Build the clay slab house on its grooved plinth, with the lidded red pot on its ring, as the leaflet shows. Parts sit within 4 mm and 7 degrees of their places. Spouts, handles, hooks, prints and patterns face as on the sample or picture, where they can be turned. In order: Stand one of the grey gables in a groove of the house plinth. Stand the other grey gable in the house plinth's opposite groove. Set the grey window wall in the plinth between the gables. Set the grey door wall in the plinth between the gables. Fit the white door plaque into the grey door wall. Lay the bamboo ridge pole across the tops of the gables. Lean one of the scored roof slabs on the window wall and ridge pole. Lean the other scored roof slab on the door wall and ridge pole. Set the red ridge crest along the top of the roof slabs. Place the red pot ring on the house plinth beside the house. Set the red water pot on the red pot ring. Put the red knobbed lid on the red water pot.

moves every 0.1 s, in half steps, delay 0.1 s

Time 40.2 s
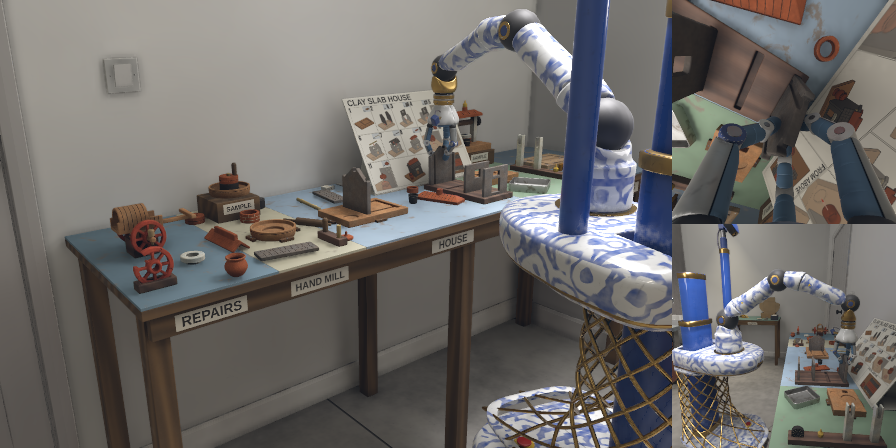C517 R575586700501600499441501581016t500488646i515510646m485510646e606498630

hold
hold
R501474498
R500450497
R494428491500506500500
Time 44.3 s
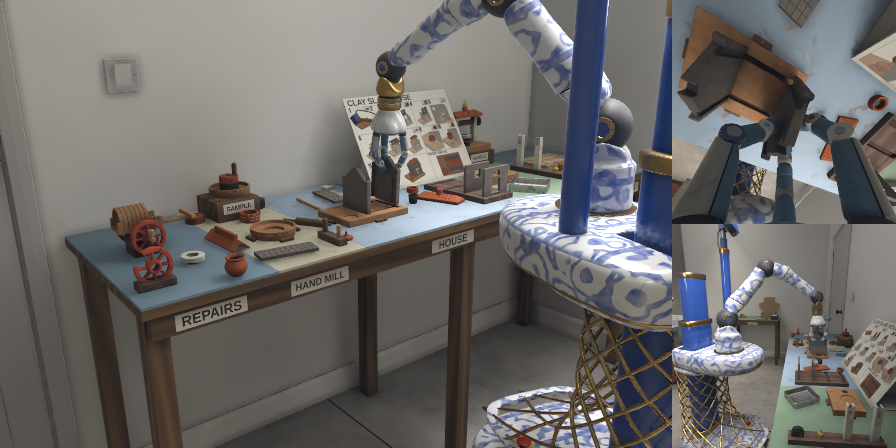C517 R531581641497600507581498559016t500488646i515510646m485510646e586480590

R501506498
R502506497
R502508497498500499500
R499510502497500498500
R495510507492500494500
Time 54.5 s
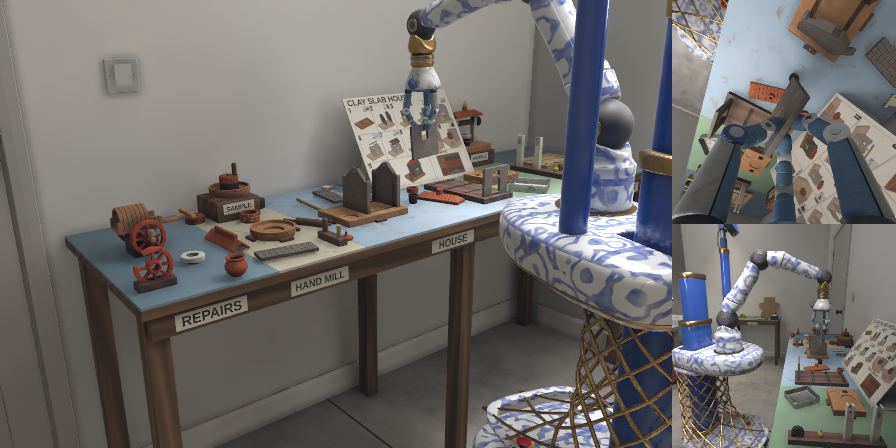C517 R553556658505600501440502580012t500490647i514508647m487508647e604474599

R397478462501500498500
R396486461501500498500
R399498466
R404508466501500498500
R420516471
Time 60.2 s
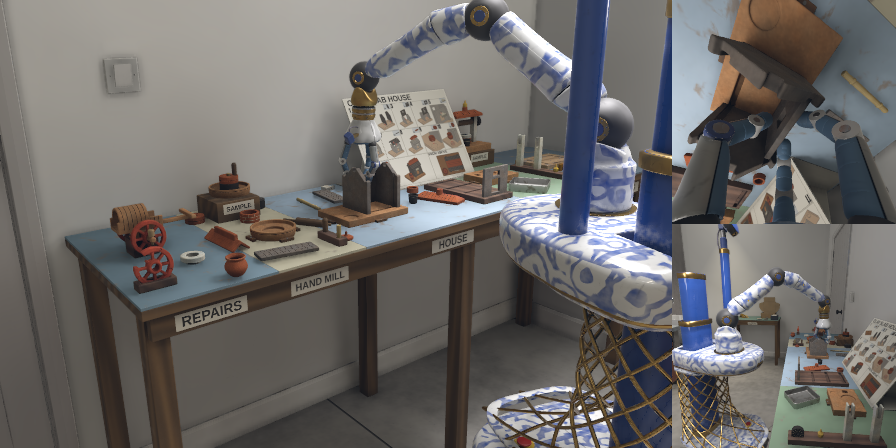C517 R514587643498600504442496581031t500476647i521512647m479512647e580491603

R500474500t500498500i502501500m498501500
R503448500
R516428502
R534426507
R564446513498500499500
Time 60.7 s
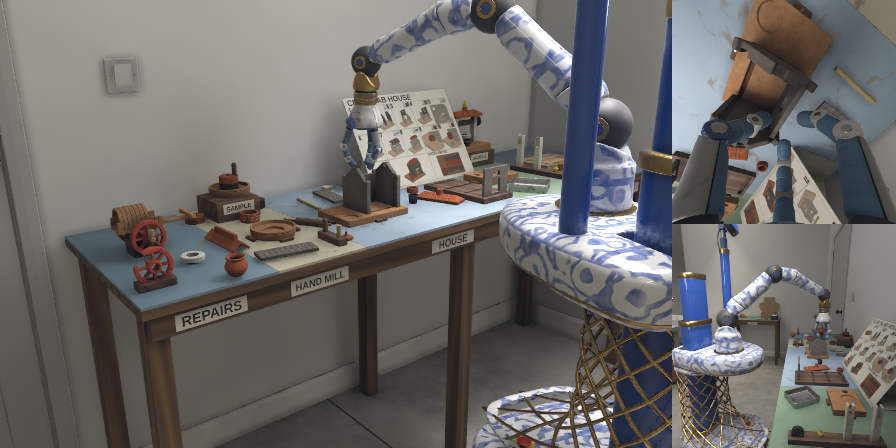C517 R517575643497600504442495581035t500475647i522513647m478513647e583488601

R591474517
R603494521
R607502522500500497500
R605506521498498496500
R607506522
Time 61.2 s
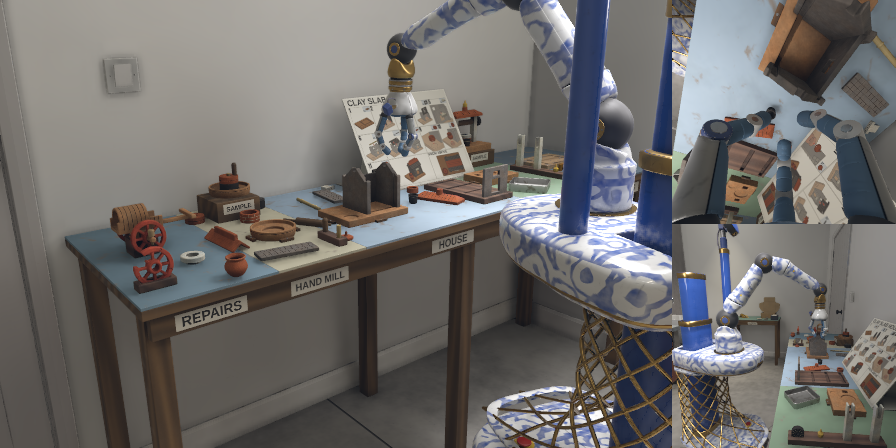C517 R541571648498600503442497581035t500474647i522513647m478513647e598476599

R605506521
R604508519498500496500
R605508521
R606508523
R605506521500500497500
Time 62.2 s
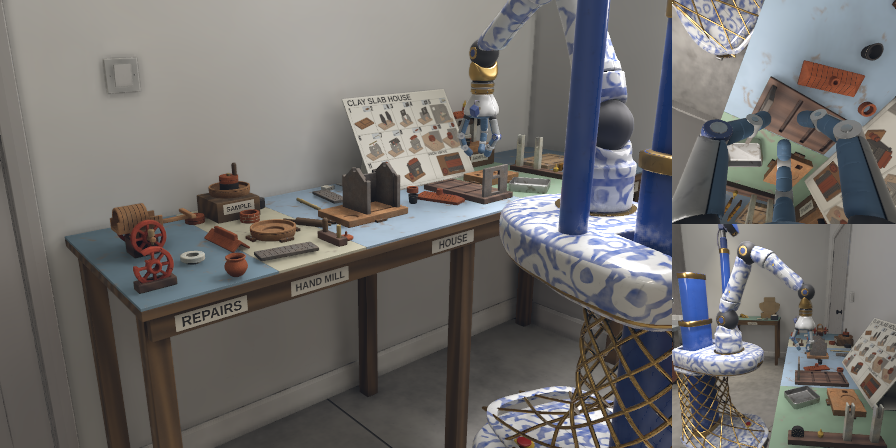C517 R596575659500600500441500581035t500474647i522513647m478513647e621468596

R543502508
R528502505
R517500504
R509500501
R504500501
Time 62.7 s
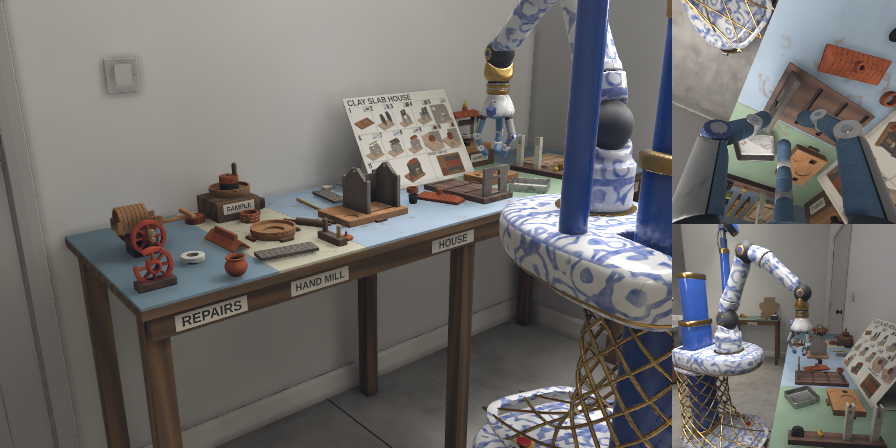C517 R605575661501600500441501581035t500474647i522513647m478513647e623468596

hold
hold
hold
R498518496
R497538493497498500500
R497544493
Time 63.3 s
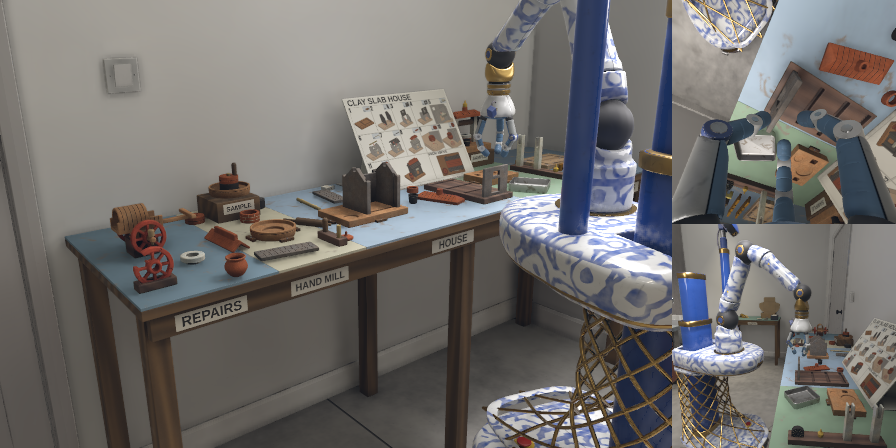C517 R605577661501600500441501581035t500474647i522513647m478513647e623468597

R498536496499500502500
R500526497
R500518500
R500512500
R500508500
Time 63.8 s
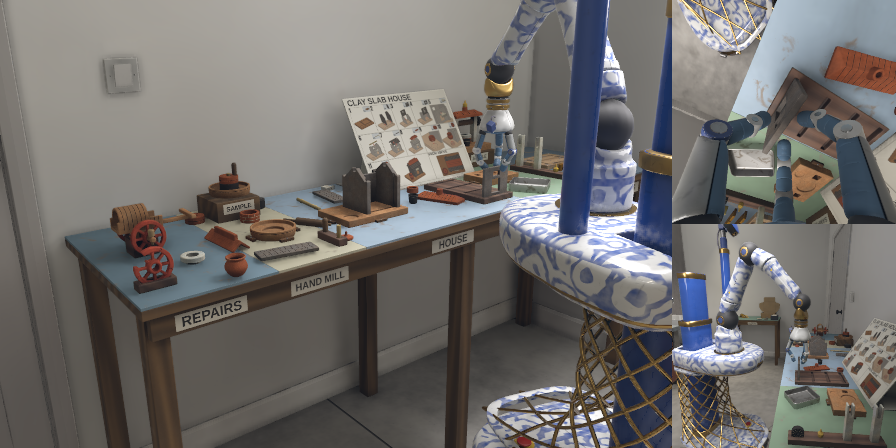C517 R605585660501600499441502580035t500474647i522513647m478513647e622470601

hold
hold
hold
Rt500508502i492495500m508495500
hold
Rt500510501i492496500m508495500
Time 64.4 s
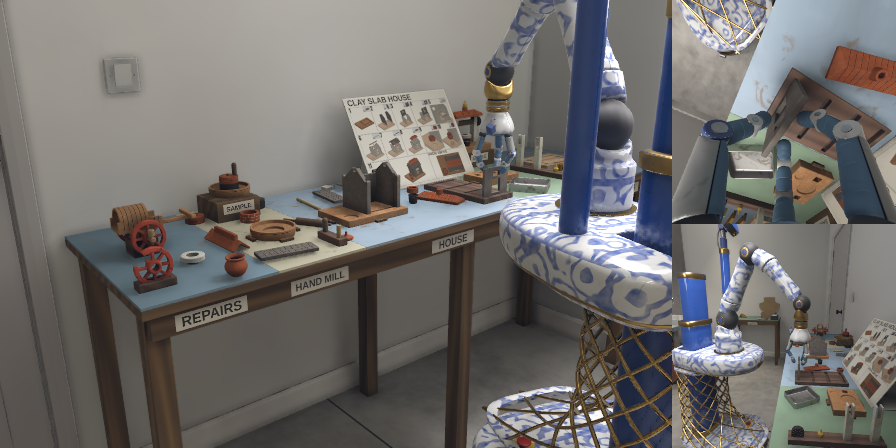C517 R605587660501600499441502580032t500476648i521512647m479512647e622470602

Rt500512498
hold
Rt500508497i499499499m501499499
Rt500511495i499497498m502498498
Rt500513494i498495497m502496497
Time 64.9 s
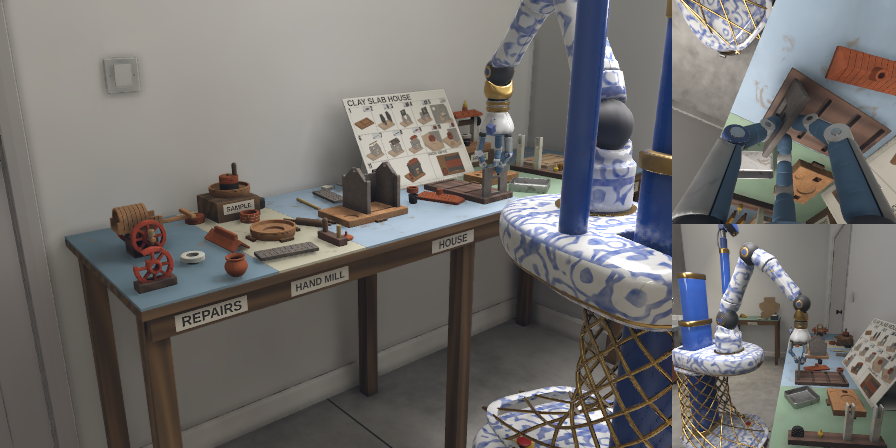C517 R605586660501600499441502580014t500488648i514510647m486509647e622470602

Rt500515493i498493497m503494497
Rt500515492i497491497m503491497
Rt500516491i497488497m504489497
Ri496486497m504487497
R500496500
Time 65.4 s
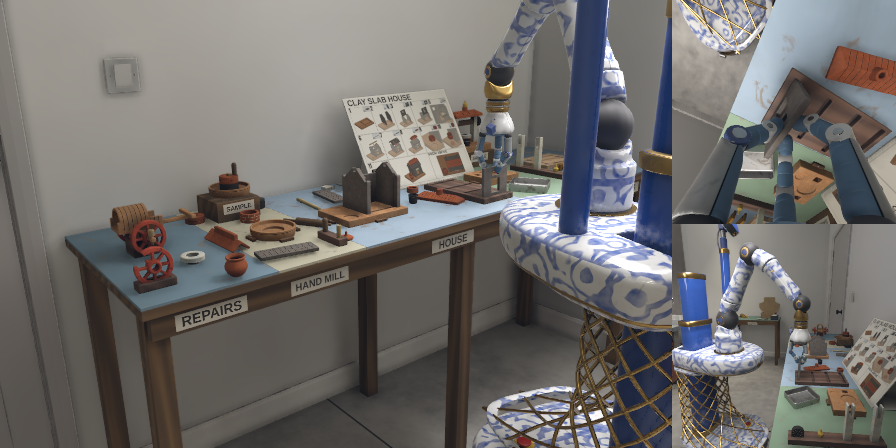C517 R605587660501600499441502580012t500491647i514510647m486510647e622470602

R500478500
R501458498
R506436499
R516424502500502500500
R547432506501506498500
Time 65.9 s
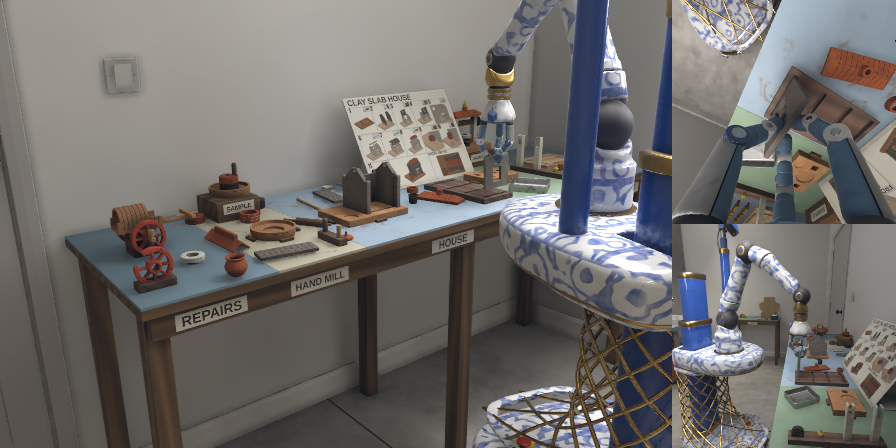C517 R605577660501600499441501580012t500490647i514509648m487509647e623468597

R576450510501512496500
R593464514501514496500
R600468514501514496500
R601472513501514496500
R601472513501514496500
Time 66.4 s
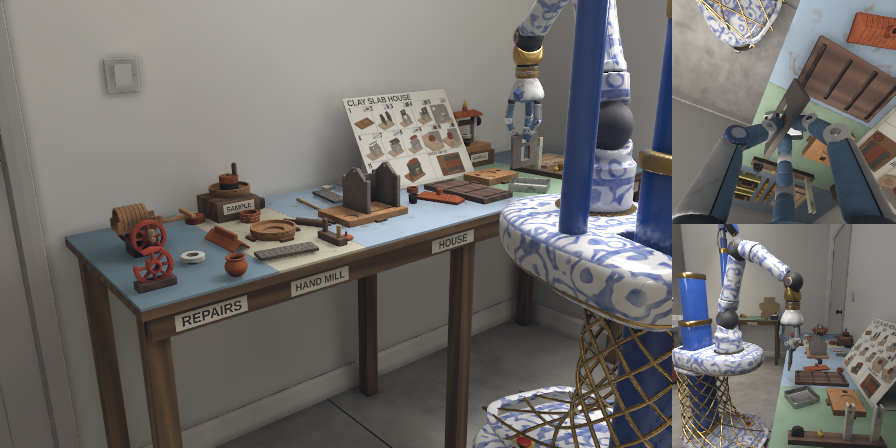C517 R626565663503600500450502586012t500490647i514509648m487509647e629465591

R600472514502514494500
R598472513502514494500
R598474513501514496500
R601474513501514496500
R588476511502514494500
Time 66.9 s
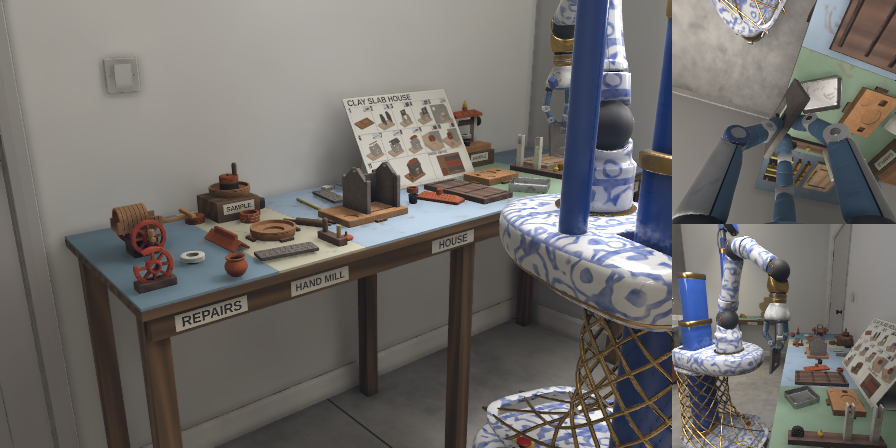C517 R653558667506600500461502592012t500490647i514509648m487509647e634466592

R575478509502512494500
R554484506502508497500
R535490505501504498500
R516494502
hold
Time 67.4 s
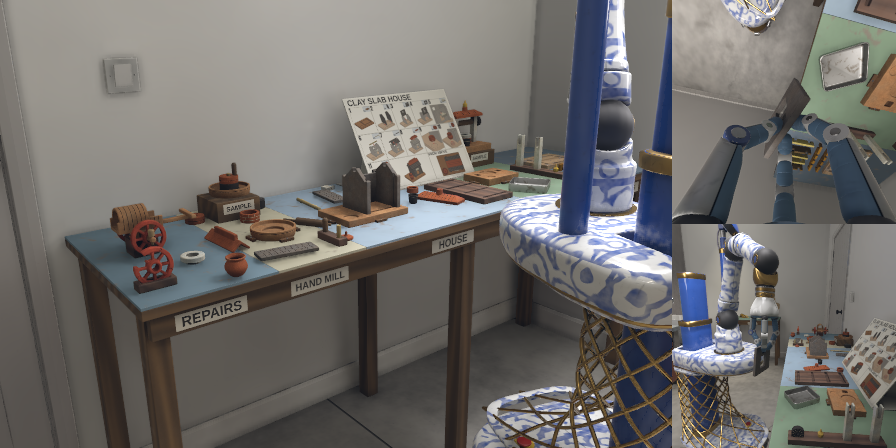C517 R668554669509600501469502595012t500490647i514509648m487509647e637467595

R500498500
hold
hold
B500504501
B501510504
B501517507
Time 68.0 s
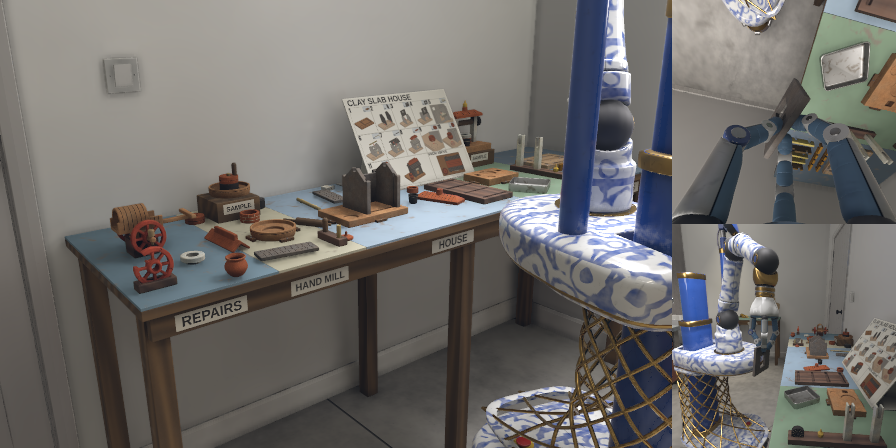C517 R667554669509600501468502595012t500490647i514509648m487509647e637467595

B502524510
B502531513
B502538516
B502543518
B503548520
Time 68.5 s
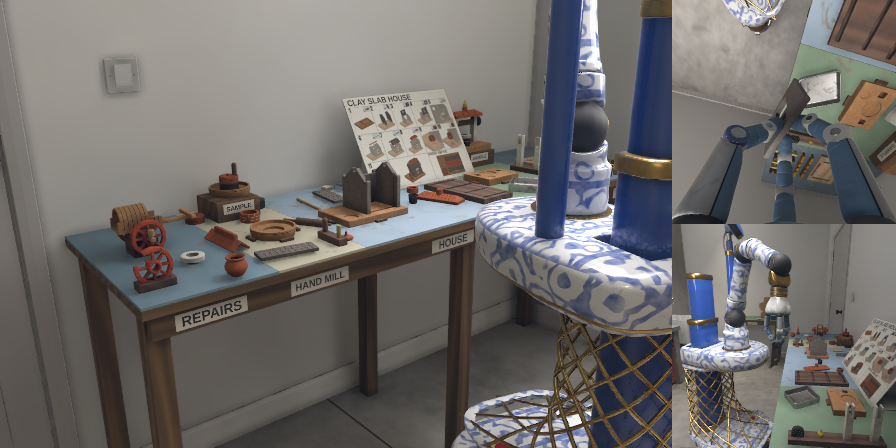C517 R647554666509600501464502593012t500490647i514509648m487509647e622467592

B503553522
B503556523
B503559524
B503561525
B503563526
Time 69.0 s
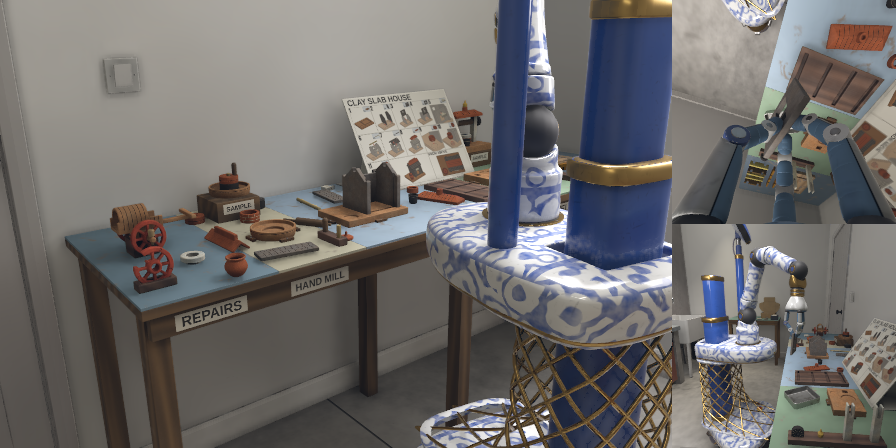C517 R609554658509600502456502590012t500490647i514509648m487509647e592467582

B503563526
B503563526
B503561525
B503559525
B503557524
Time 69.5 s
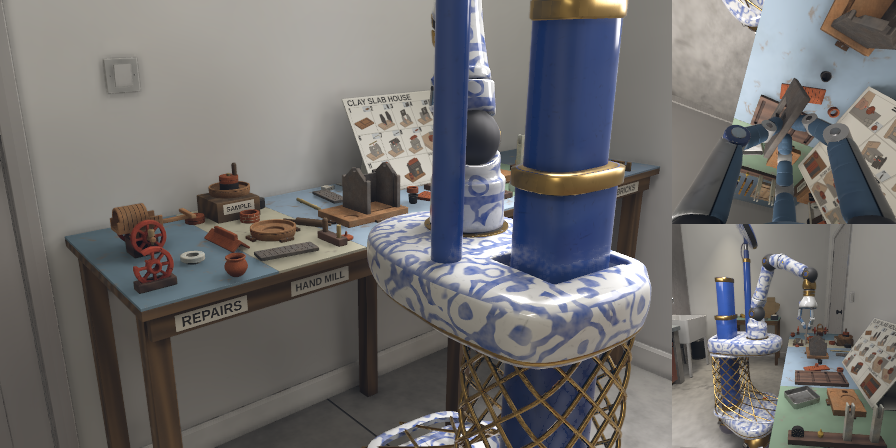C517 R568554646509600503448502585012t500490647i514509648m487509647e557467568

B503552522
B503548519
B502542517
B502537515
B502531513
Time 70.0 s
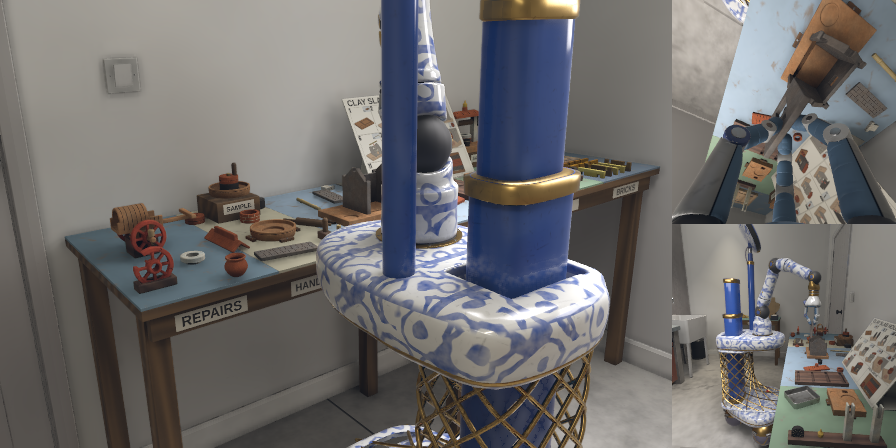C517 R536554633508600503442502581012t500490647i514509648m487509647e531467554

B502525510
B501518508
B501510504
hold
hold
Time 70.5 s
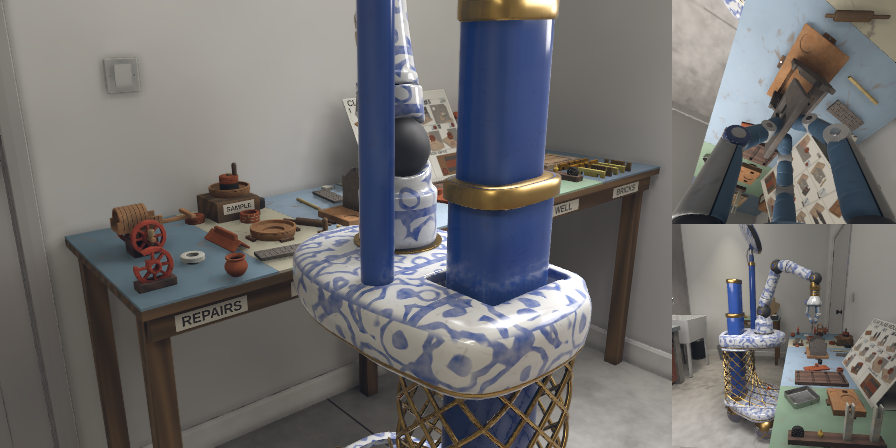C517 R524554627508600504440502580012t500490647i514509648m487509647e519467548

hold
hold
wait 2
R500508500
R500518500
R500518500
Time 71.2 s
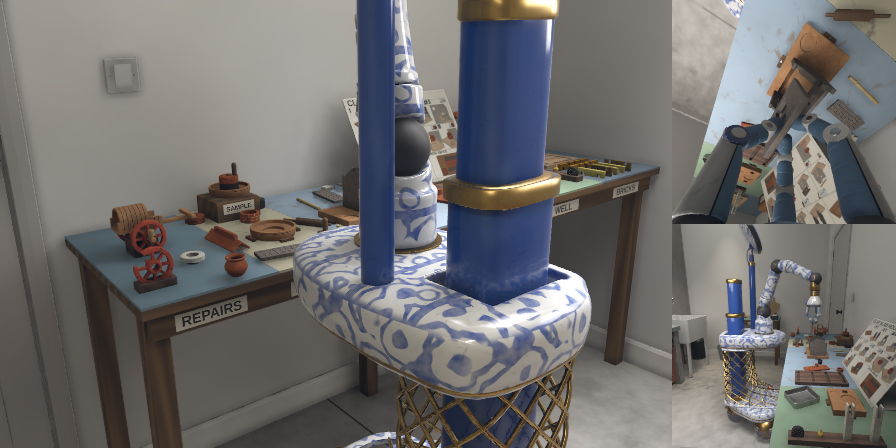C517 R524554628508600503440502580012t500490647i514509648m487509647e519467548

R500512500
R500508500
hold
R500502500
hold
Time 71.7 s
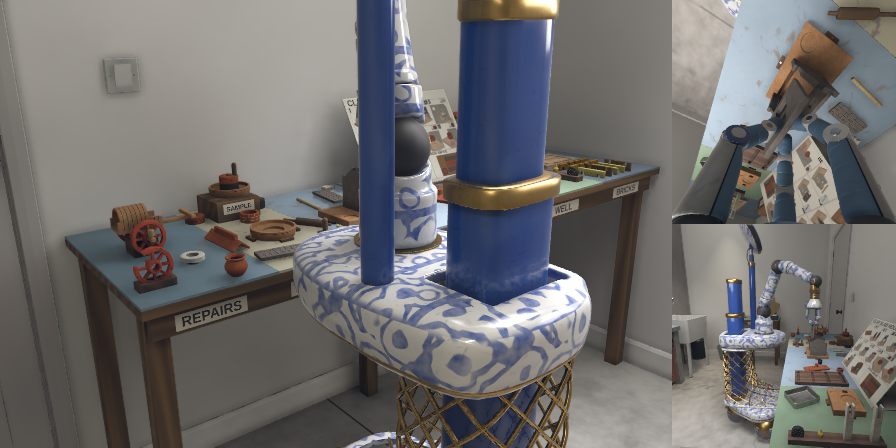C517 R524558628508600503440502580012t500490647i514509648m487509647e519467549

hold
hold
R499506492503502502500
R496512485505504506500
R498514486505504506500
R499512494
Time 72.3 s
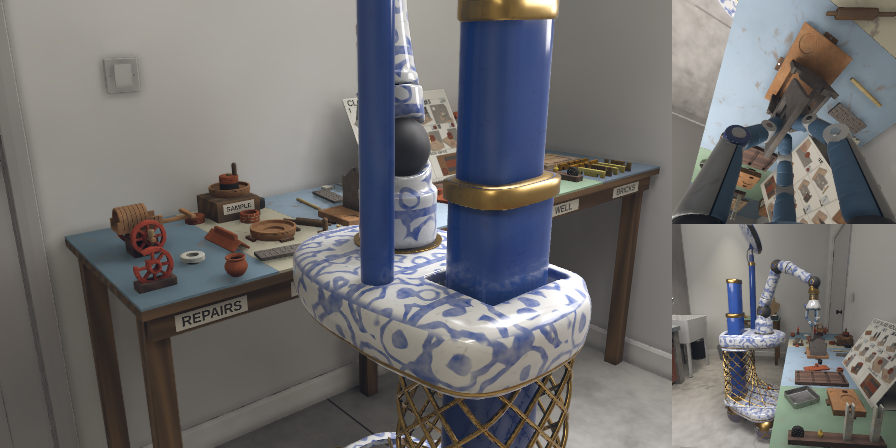C517 R524559626506600505441499581012t500490647i514509648m487509647e519467547

R497510498
R495510497
R498510499499500502500
R502510501498500503500
R503506502
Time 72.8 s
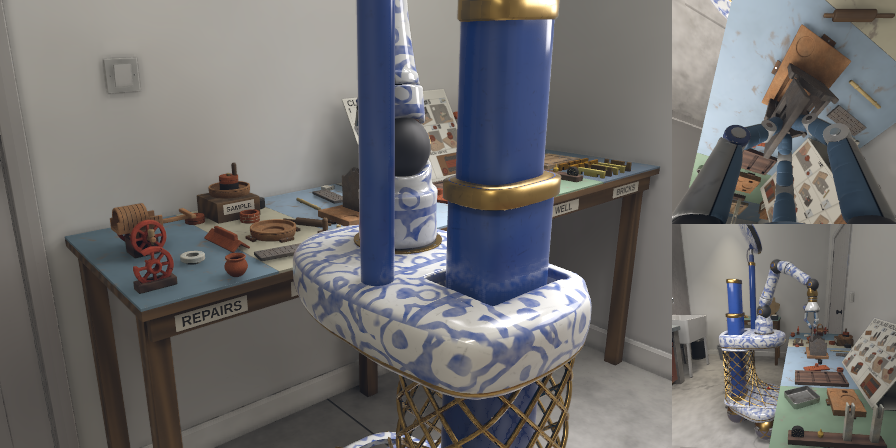C517 R523563625505600506441498581012t500490647i514509648m487509647e519467547

hold
hold
hold
R503506502497500505500
R507514505494500508500
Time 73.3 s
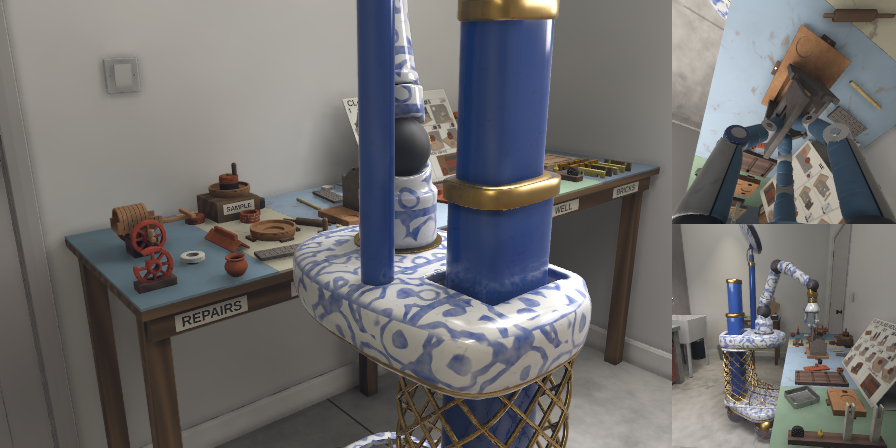C517 R524564625503600505441498581012t500490647i514509648m487509647e519467548

R508530506493500507500
R508544503494500505500
R503558502
R502566501
R500560500
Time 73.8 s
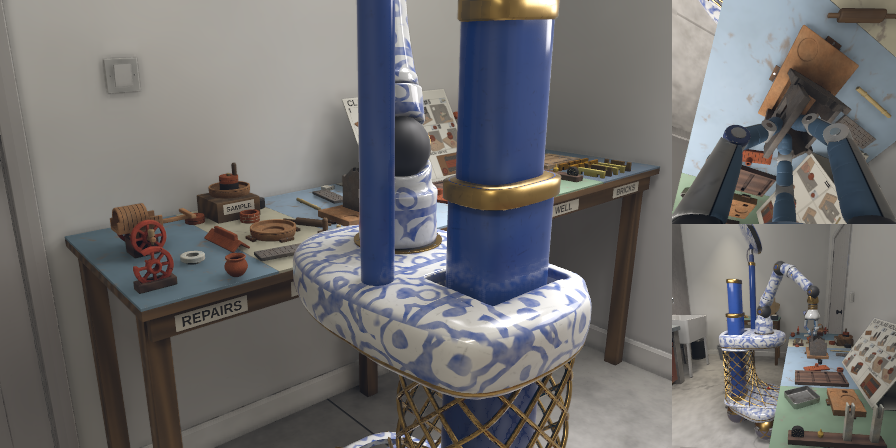C517 R525575626498600500442499581012t500490647i514509648m487509647e520470556

R500550500
R501536498
R500522497
R498512499
R500508500
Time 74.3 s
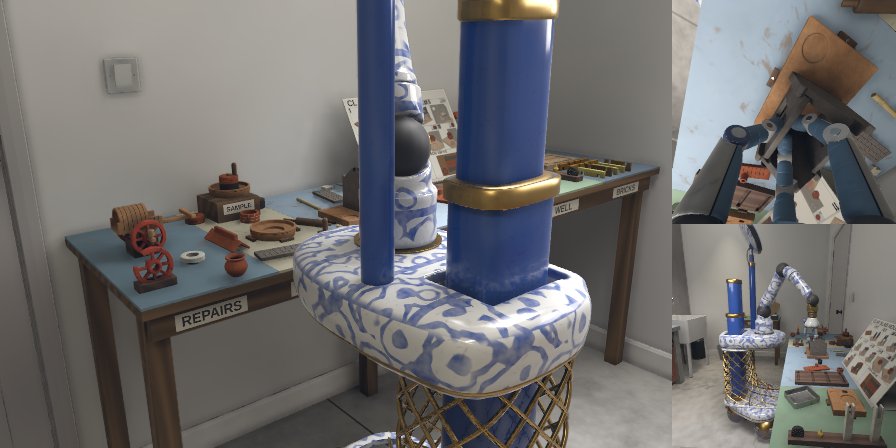C517 R525585626498600500442499581012t500490647i514509648m487509647e519473561

R500504500
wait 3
Rt500501500i500499500m500499500
Rt500499500i499500500m501500500
Ri501500500m499500500
Rt500499499i502500500m498500500
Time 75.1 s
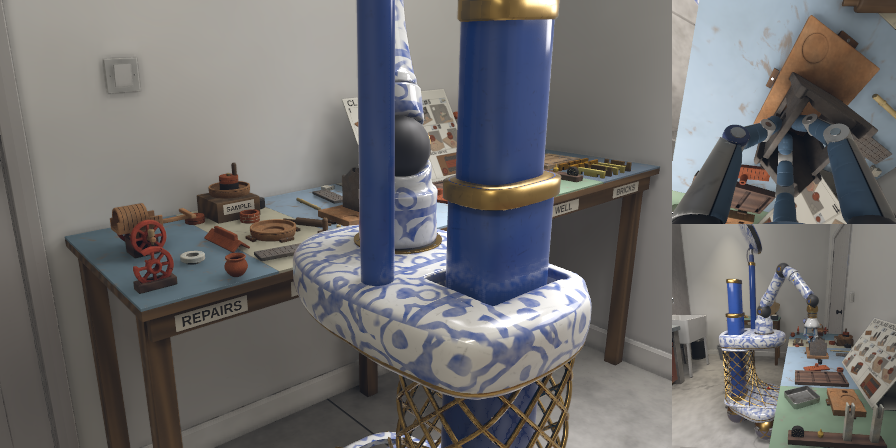C517 R525586626498600501442499581014t500488648i514510648m487510648e519474562

Ri503500500m497501500
Rt500498500i503501500m497501500
Rt500489499i508503499m491503499
Rt500490499i509503499m490503499
Rm493502499
R500500500t500498500i502501500m498500500
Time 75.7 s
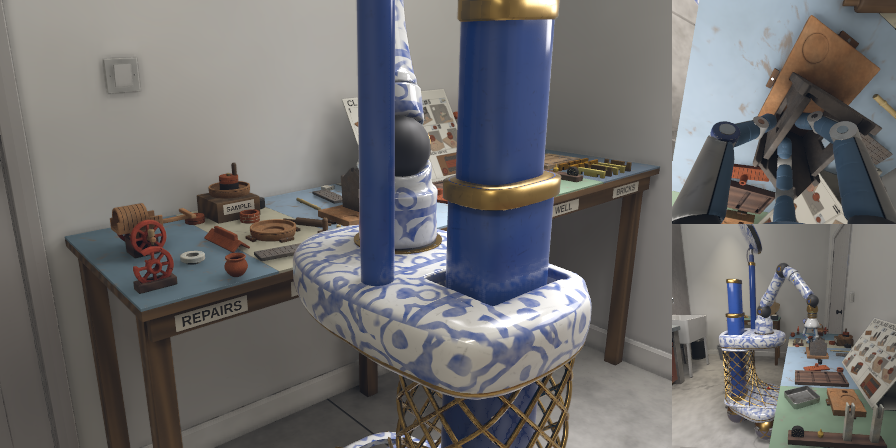C517 R525586626498600501442499581029t500479647i520512647m479513647e519474562

Ri499500500m501499500
hold
Rt500501500i499499500
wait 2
R500472500t500492500i506504500m494504500
R499444504t500491500i507504500m493504500
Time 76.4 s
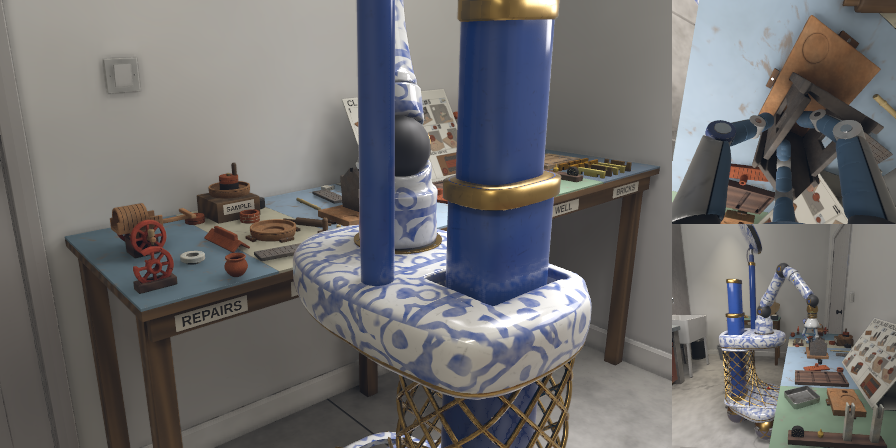C517 R525586626498600501442499581032t500478647i522512647m478513646e519474562

R492424519504500498500
R480426539508500496500i502501500
R466450566515500493500i499499500m500500501
R458482588519500491500m502499500
R454506597520500489500
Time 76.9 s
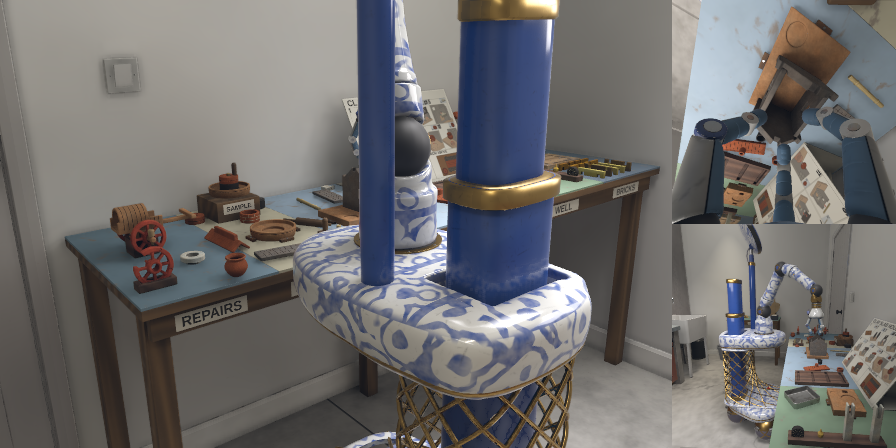C517 R521570634501600507441495581047t500469647i528516647m471516647e518472558

R454516597522502489500
R453524594522502489500
R453532594521500491500
R452536596521500491500
R454536593522500489500
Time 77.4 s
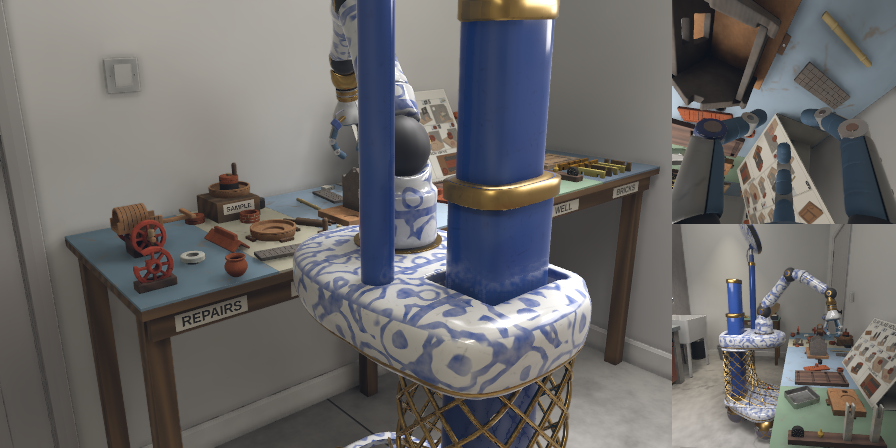C517 R509575660511597524441487580045t500469647i527515647m473515646e508482571

R454536593522500489500
R454538593521500491500
R456538594521500491500
R457536592521500491500
R464530579519500491500
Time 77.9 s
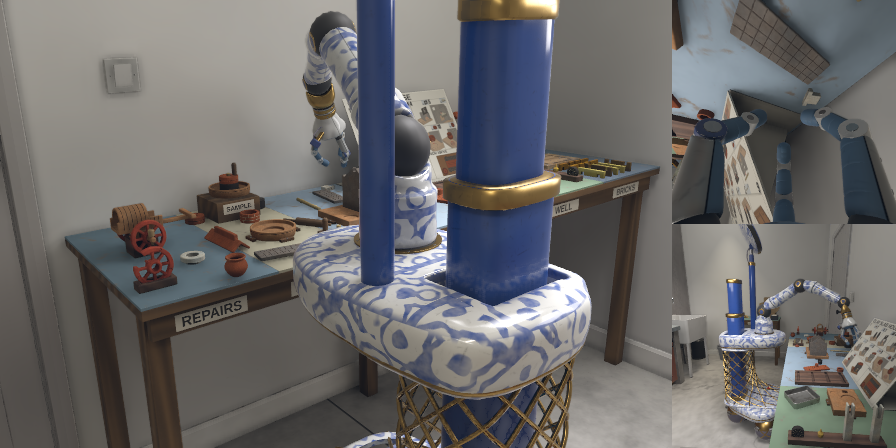C517 R497583685520589540440478577045t500469647i526515647m473515646e496501584

R473524562515500493500
R484514543
R492508529506498499500
R497504518
R499504509
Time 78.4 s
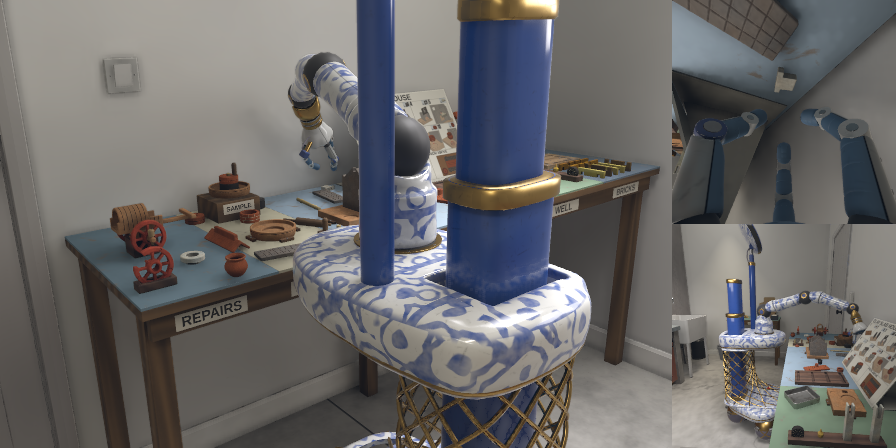C517 R490588700524584549439474575045t500469647i527515647m473515646e493519591

hold
hold
hold
R503524502
R505550503
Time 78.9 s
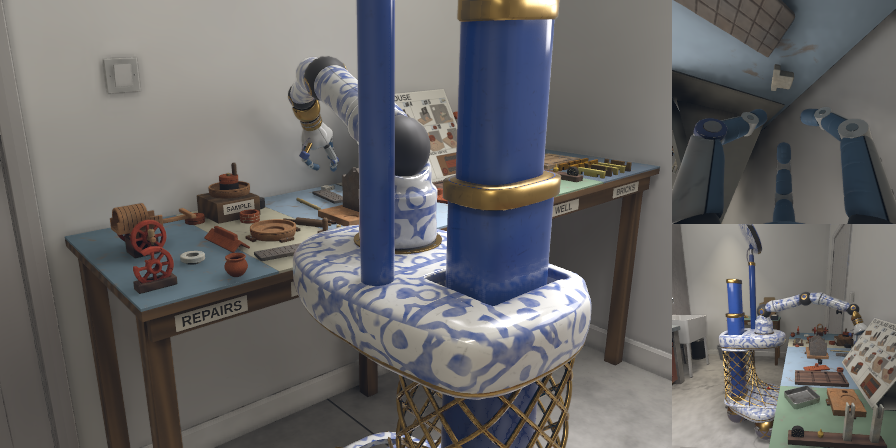C517 R490589701523584550438473574045t500469647i526515647m473515646e493521592

R507564505501500498500
R505558503501498498500
R502544501
R500530500
R500516500
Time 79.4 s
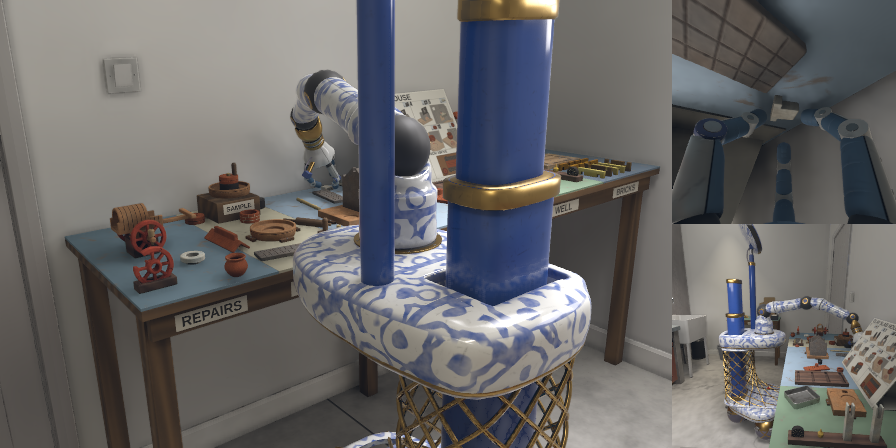C517 R491603702524583550437474573045t500469647i527515647m473515646e493528594

R500510500
hold
hold
R498504499
R500502497
R498500496
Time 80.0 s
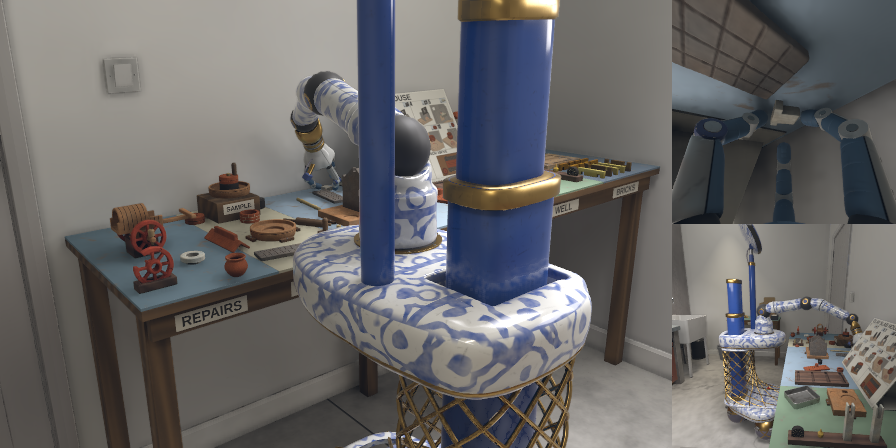C517 R491604702524583550437474573044t500471646i526516646m473515646e493529594

R497498498t500498501
R498498499
R500498500t500498501
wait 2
Rt500498500i492496500
Rt500514499
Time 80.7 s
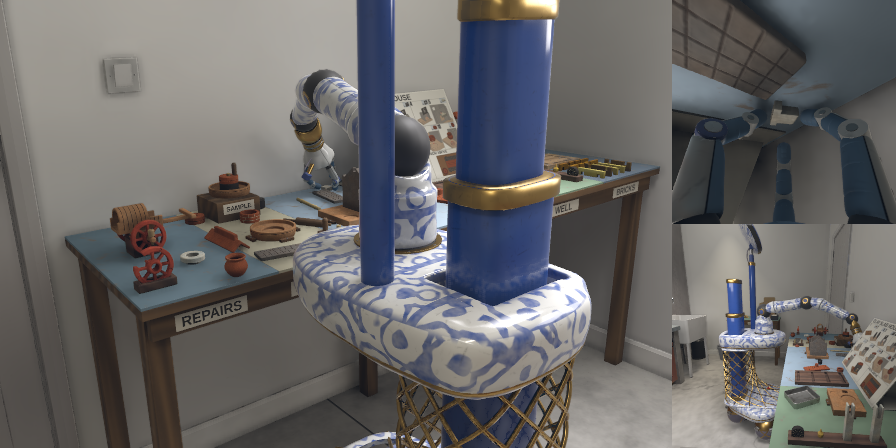C517 R490604701524583550437474573045t500469647i526515647m473515646e492528594

Rt500514499i493496500
hold
Ri496495499
Ri493491497
Ri490488495
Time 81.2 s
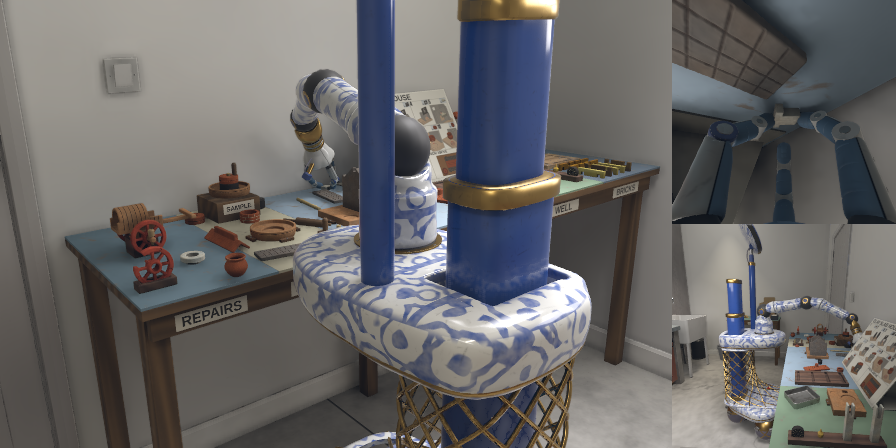C517 R491603701524583550437474573035t500480647i521514648m473515646e492528594

Ri490486494
Ri490485493
Ri491484493
hold
hold
